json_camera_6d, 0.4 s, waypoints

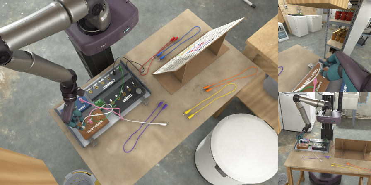R -263 153 1127, 47 63 62, -57 75 -33, 0, tips 16 37 125, 19 58 127, 6 45 63, -10 43 56, -22 42 51. Base. Camera 1149, -5 -38 -92
{"arm": {"position": [-0.263, 0.153, 1.127], "rotation": [0.675, 0.203, -0.709, -0.573, 0.750, -0.330], "gripper": 0.000, "thumb": [0.016, 0.037, 0.125], "index": [0.019, 0.058, 0.127], "middle": [0.006, 0.045, 0.063], "ring": [-0.010, 0.043, 0.056], "little": [-0.022, 0.042, 0.051]}, "base": [0.000, 0.000, 0.000]}

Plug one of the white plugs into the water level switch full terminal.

{"arm": {"position": [-0.263, 0.155, 1.129], "rotation": [0.675, 0.205, -0.708, -0.572, 0.751, -0.328], "gripper": 0.000, "thumb": [0.016, 0.049, 0.121], "index": [0.018, 0.042, 0.122], "middle": [0.006, 0.045, 0.063], "ring": [-0.010, 0.043, 0.056], "little": [-0.022, 0.042, 0.051]}, "base": [0.000, 0.000, 0.000]}
